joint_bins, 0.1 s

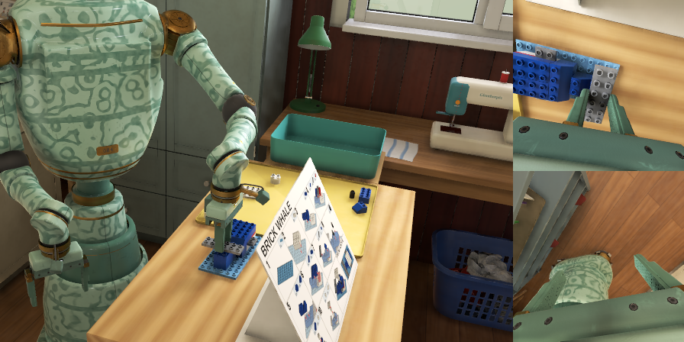R joints 3 -1 -6 96 36 -114 43, 358 -203 713, 0 0 -100, 0 -100 0, 110. L joints 63 16 -63 65 91 -111 115, 553 128 872, -1 0 -100, 61 -79 0, 31. Torso joints 368. Base. Camera 1485 -445 1579, -74 52 -43, 55 84 7

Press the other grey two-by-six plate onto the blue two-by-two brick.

128 128 128 128 128 128 128 255 127 128 128 127 126 130 126 0 128 128 128 128
